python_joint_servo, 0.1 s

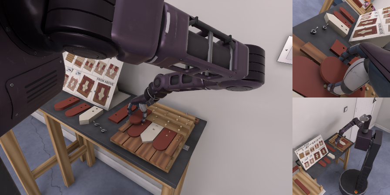R joints 58 62 -96 106 87 -29 -32, 398 -170 58, -3 1 -100, 40 92 0, 50, tips 13 7 104, 20 70 105, 6 71 105, -9 36 47, -18 35 43. Torso joints 768. Base. Camera -153 -272 475, 86 11 -50, 16 -98 6
arm.servo_j([1.019, 1.085, -1.674, 1.843, 1.522, -0.505, -0.557])
arm.gripper.move(0.050)
arm.move_thumb(0.013, 0.007, 0.104)
arm.move_index(0.020, 0.070, 0.105)
arm.move_middle(0.006, 0.071, 0.105)
arm.move_ring(-0.009, 0.036, 0.047)
arm.move_little(-0.018, 0.035, 0.043)
torso.move(0.768)
base.move(0.000, 0.000, 0.000)

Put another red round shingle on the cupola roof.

arm.servo_j([1.007, 1.075, -1.677, 1.827, 1.520, -0.492, -0.566])
arm.gripper.move(0.036)
arm.move_thumb(0.014, 0.020, 0.104)
arm.move_index(0.019, 0.064, 0.105)
arm.move_middle(0.005, 0.064, 0.104)
arm.move_little(-0.018, 0.034, 0.043)
